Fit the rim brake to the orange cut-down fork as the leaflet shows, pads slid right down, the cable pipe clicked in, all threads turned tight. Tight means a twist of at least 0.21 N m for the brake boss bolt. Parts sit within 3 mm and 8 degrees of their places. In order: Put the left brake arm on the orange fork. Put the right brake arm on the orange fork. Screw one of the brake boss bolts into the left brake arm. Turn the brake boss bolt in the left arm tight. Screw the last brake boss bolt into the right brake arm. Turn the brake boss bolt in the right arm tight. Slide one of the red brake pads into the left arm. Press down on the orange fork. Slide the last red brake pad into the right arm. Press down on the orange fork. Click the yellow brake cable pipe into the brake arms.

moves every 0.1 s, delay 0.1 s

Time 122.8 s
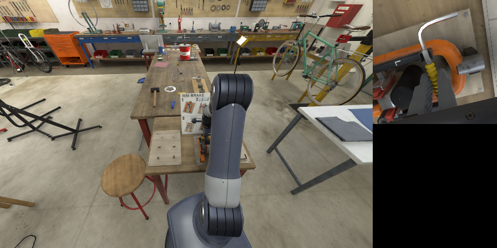C545 R531664381500600500494500600011e529543324

R501509500
R501508500500500500500
R501502500
R501497500
R501495500
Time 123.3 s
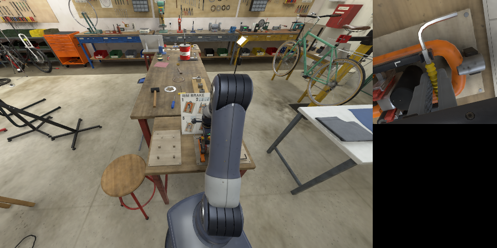C545 R531664381500600500494500600011e529543324

hold
hold
R501497501
R501498501501500500512
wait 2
R500500499
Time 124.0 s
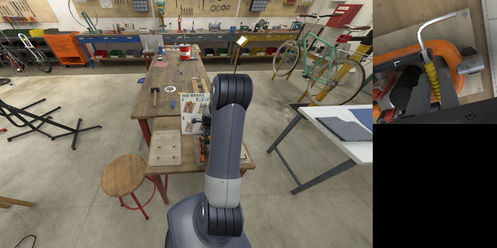C545 R531663381501600501494499600019e529543324

R500499499
R500492499
R500483499
R500476498
R501472495500500501540
